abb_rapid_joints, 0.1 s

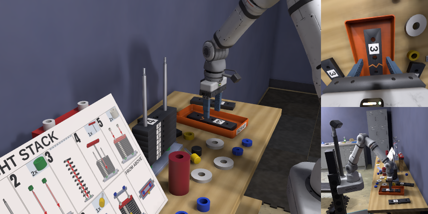R joints 47 29 108 0 43 -22, 406 -374 873, 0 0 -100, 43 90 0, 68. Torso joints 439. Camera 347 801 1378, 19 -90 -39, -98 -21 0
MoveAbsJ [47.1,29.1,107.7,-0.4,43.1,-21.6], vmax, fine, tool0;
g_MoveTo 68.1;
Set_torso [438.7];

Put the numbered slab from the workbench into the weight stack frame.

MoveAbsJ [48.8,28.2,102.5,-0.3,49.3,-24.9], vmax, fine, tool0;
